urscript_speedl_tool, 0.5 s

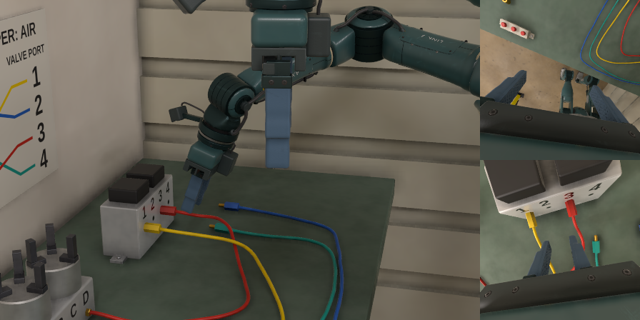R -86 509 1265, -34 94 9, 29 2 96, 32. L 36 215 703, 0 100 0, 7 0 100, 110. Base. Camera 596, 0 32 95, 100 1 0

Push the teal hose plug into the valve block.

speedl(in_tool([-0.103, 0.130, -0.015, -0.08, 0.00, 0.14]), a=5) # right
rq_move(180) # right
speedl(in_tool([0.000, 0.000, 0.000, 0.00, 0.00, 0.00]), a=5) # left
rq_move(0) # left
set_base([0.000, 0.000, 0.000])
